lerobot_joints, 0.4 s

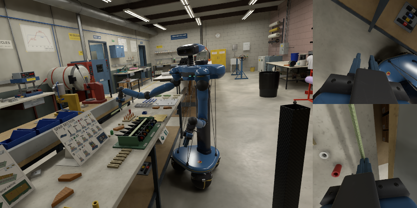R joints 33 63 51 -3 -102 -78, 653 -600 872, 15 -15 -98, 68 -70 21, 2. L joints 31 -2 120 17 -106 -50, 423 351 673, 31 -14 -94, -43 -90 0, 27. Torso joints 466. Base. Camera 1307 1525 1434, -46 -85 -25, -86 50 -9
{"right_j1.pos": 33.0, "right_j2.pos": 62.7, "right_j3.pos": 51.0, "right_j4.pos": -2.7, "right_j5.pos": -101.8, "right_j6.pos": -78.2, "right_grip.pos": 2, "left_j1.pos": 31.3, "left_j2.pos": -2.2, "left_j3.pos": 120.2, "left_j4.pos": 17.0, "left_j5.pos": -105.8, "left_j6.pos": -50.1, "left_grip.pos": 28, "t1.pos": 466.3, "forward.pos": 0.0, "left.pos": 0.0, "turn_left.pos": 0.0}

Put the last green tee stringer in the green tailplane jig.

{"right_j1.pos": 33.1, "right_j2.pos": 66.6, "right_j3.pos": 51.7, "right_j4.pos": -2.8, "right_j5.pos": -106.4, "right_j6.pos": -78.5, "right_grip.pos": 0, "left_j1.pos": 31.3, "left_j2.pos": -2.2, "left_j3.pos": 120.2, "left_j4.pos": 17.0, "left_j5.pos": -105.8, "left_j6.pos": -50.1, "left_grip.pos": 28, "t1.pos": 466.3, "forward.pos": 0.0, "left.pos": -0.1, "turn_left.pos": 0.0}
